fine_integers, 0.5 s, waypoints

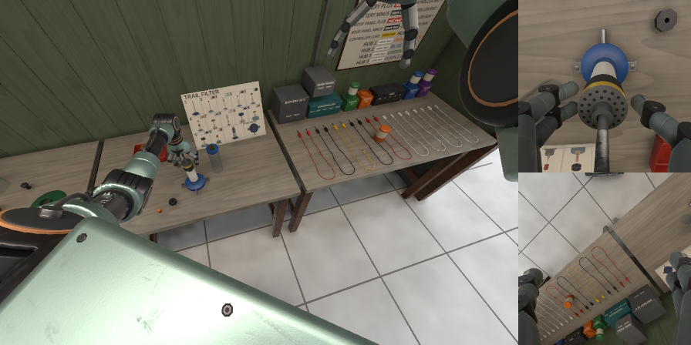R 623 -19 670, 0 0 -100, 0 100 0, 126, tips 0 -75 146, 12 74 147, -12 74 147. L 522 536 157, 0 0 -100, -55 84 -1, 54, tips 0 36 145, 12 -35 147, -12 -35 146. Base. Camera 123 29 865, 54 21 -81, 37 -93 0
62313,-1937,67020,-5,-31389,35,12610,0,-7490,14558,1151,7364,14674,-1152,7364,14674,52179,53638,15707,-8953,30082,-84,5362,0,3614,14508,1152,-3456,14655,-1151,-3461,14630,0,0,0

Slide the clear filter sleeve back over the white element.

62315,-1927,67011,-5,-31388,28,12610,0,-7487,14559,1151,7360,14675,-1151,7360,14675,53244,53065,22154,-8358,29528,86,7151,0,4445,14507,1152,-4389,14654,-1152,-4340,14629,14,23,0
